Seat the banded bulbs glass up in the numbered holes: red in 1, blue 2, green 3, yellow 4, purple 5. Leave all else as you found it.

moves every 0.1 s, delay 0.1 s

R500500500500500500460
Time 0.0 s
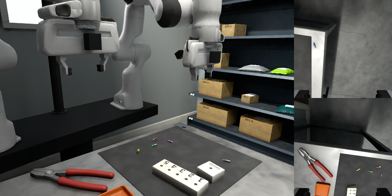C515 R467517379500600500568500573080e364430429 L553528424500600500568500573080e502439526

R503503500500496499460
R508508501499491499460
R515514502498484498500
R521519503497477496460
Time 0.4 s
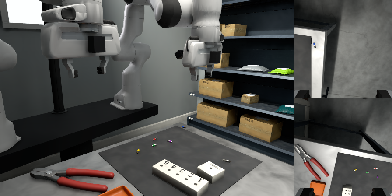C515 R470519379501600499561500579059e366430428 L553528424500600500568500573080e502439526

R525524504497472495466 L500500500
R529527505498469494500
R531528505499467493500
R530529505499466492500
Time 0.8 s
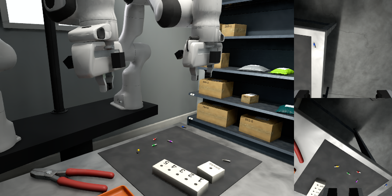C515 R482530381509600498520500598014e374431423 L553528424500600500568500573080e502439526

R530529505500466492500
R531528505501467492500
R531528505502467492500
R530529506502467493500
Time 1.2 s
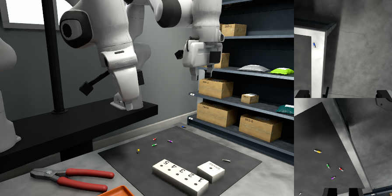C515 R495542383519598507468499595014e388435417 L553528424500600500568500573080e502439526

R528527505503469494500
R525524505504472495500
R520519503503478495500
R515515503503483496500
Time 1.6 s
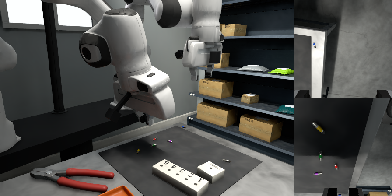C515 R507554385520596521429499570014e401443409 L553528424500600500569500573080e502439526

R510509502502488498500
R507506501501493499500
R504502501501497499500
hold
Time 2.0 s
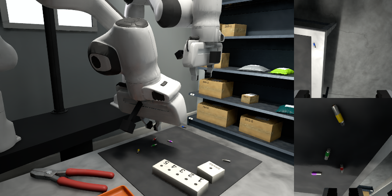C515 R511558386518595526418500558014e406448404 L553528424500600500568500573080e502439526

R500500500
hold
hold
R500503500502500498500
R501509500506500496500
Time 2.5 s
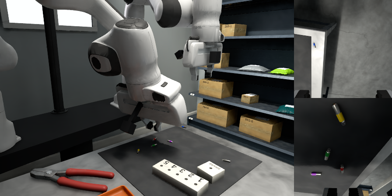C515 R511558386519595527418500558014e406448404 L553528424500600500568500573080e502439526

R501513500508501495500
R501513499507501495500
R500511500504500497500
R500509500502500498500
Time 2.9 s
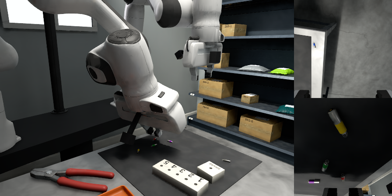C515 R511562386525590535419500558014e407450399 L553528424500600500568500573080e502439526

R500506501
R500504500
R500503500
R500502500
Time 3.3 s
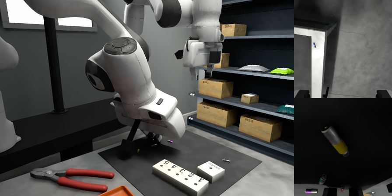C515 R511565386527589537419500558014e408452398 L553528424500600500569500573080e502439526

R500501500500500500495
hold
hold
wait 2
R500501500500500500497
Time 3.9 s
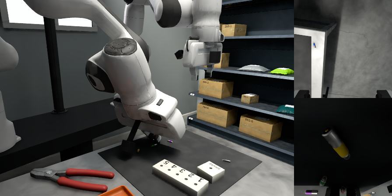C515 R511565386527589537419500558008e408452398 L553528424500600500568500573080e502439526

hold
hold
hold
R500501501500500501497
hold
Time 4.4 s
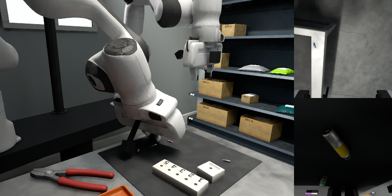C515 R511565386527589537419500558004e408452398 L553528424500600500568500573080e502439526

hold
R502495494496497503504
R504489485490494506500
R508482475483491509500
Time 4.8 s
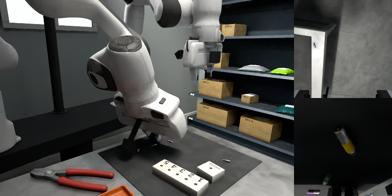C515 R512564384522592534417500556004e408452398 L553528424500600500568500573080e502439526

R509481469478489512500
R511484464474487513500
R512489460470485513500
R513494458468484512500
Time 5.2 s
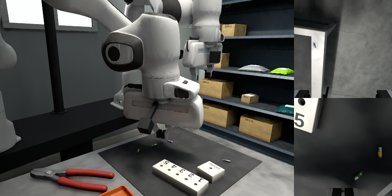C515 R516557370502600503408500539004e412453403 L553528424500600500568500573080e502439526

R514496458467484510500
R514498458466485508500
R515499459466485506500
R514500463469485503500
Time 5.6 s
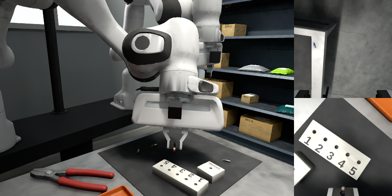C515 R522555351492589455401500517004e421460408 L553528424500600500568500573080e502439526

R512500468473487501500
R509501475478490500500
R508502482483492500500
R505503488489494500500
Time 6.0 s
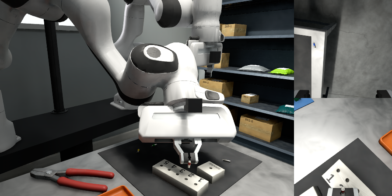C515 R526555338500567425400500499004e427467412 L553528424500600500568500573080e502439526

R502503493494497500500
hold
hold
hold
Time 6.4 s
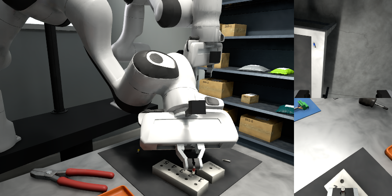C515 R527556336504560420400500495004e429469413 L553528424500600500568500573080e502439526

R500500499
hold
R501501496
R501503492
R501504491
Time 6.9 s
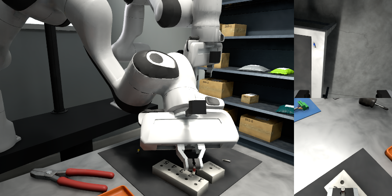C515 R528556335503561420400500495004e429470413 L553528424500600500568500573080e502439526

R501505494
R501505498
R500504499
hold
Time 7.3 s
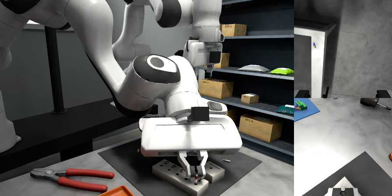C515 R528558332503561421400500496004e430472411 L553528424500600500568500573080e502439526

hold
R500502500
R500503500
R500503500
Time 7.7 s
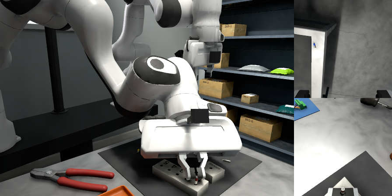C515 R528559332503561421400500496004e430472411 L553528424500600500568500573080e502439526

R500502501
R500502501
hold
hold
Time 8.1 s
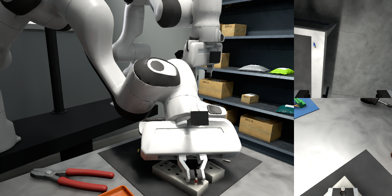C515 R528560332503561420400500496004e431473411 L553528424500600500568500573080e502439526

R500500500499500500510
hold
hold
hold
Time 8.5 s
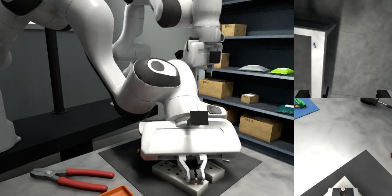C515 R528560332503560420400500496004e431473412 L553528424500600500568500573080e502439526

hold
hold
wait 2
R500494507503505499500 L502500505
R501489515505512499500 L505500512
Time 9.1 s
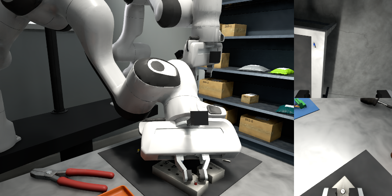C515 R528560332503560420400500496014e431473412 L553528424500600500568500573080e502439526

R502490524508519499500 L509500522
R501499531510525498500 L513500529
R501502537511530496500 L516500538
R503502542512533494500 L518500543
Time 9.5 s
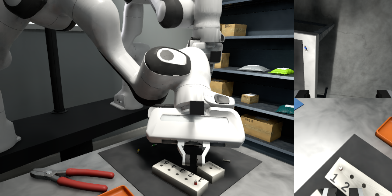C515 R528557341485569429403502523014e432474413 L557528433500600500569500573080e501437531

R503501544512534493500 L518500544
R503502543511534492500 L518500543
R503501543510533491500 L516499540
R503501542508533489500 L513500533
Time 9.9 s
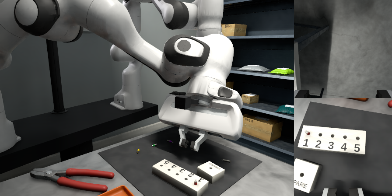C515 R530558360464582456427504568014e436485414 L565528452500600500569500573080e498433541

R503501542507533488500 L509500523
R504501542506533488500 L506500514
R505500542504533487500 L503500507
R505500541502533486500
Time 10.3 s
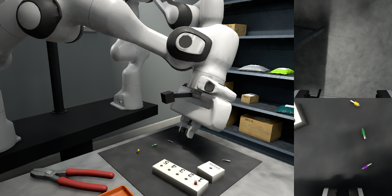C515 R531558379465592483469505595014e436484414 L569528463500600500569500573080e496432546

R505499542500533486500 L500500500
R505500541498533486500
R505501537497529488500e489476520
R504501531497525490500
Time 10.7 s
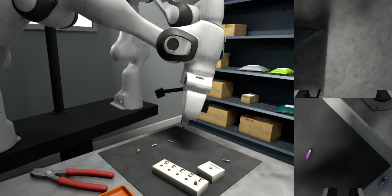C515 R534559397480598497521508597014e431471420 L569528464500600500569500573080e496432546

R503502524497520492500
R502503518497514494500
R502503512498509496500
R501503507499505498500
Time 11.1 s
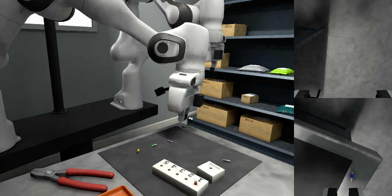C515 R535559408491600496552508585014e429466427 L569528463500600500569500573080e496432546

R500501502499502499500
hold
hold
hold
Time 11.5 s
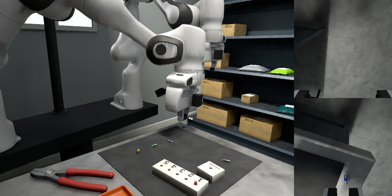C515 R536560410493600495556508582014e428465428 L569528463500600500568500573080e496432546

R501505500
R501510501
R501512501
R501510500
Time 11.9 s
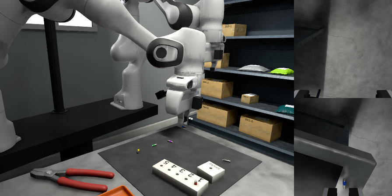C515 R536563410493600495556508582014e429466428 L569528463500600500568500573080e496432546

R501508500
R501506500
R500504500
R500504500
